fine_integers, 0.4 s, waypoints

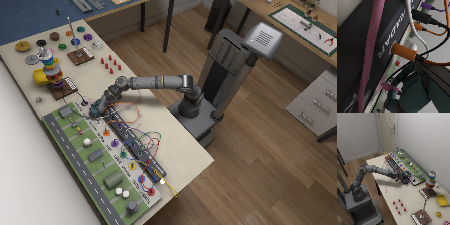R 641 -207 47, 71 -54 -45, 61 79 3, 0, tips 13 30 90, 15 48 93, 6 37 53. Base. Camera 805 411 987, -43 -33 -84, -75 65 13
64106,-20665,4716,6819,19419,-3843,0,1317,3010,9036,1523,4764,9261,553,3733,5313,0,0,0

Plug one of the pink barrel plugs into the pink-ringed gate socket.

63892,-21005,3665,6798,19484,-3859,30,1938,5586,7029,2225,2154,6950,551,3732,5297,-4,2,0
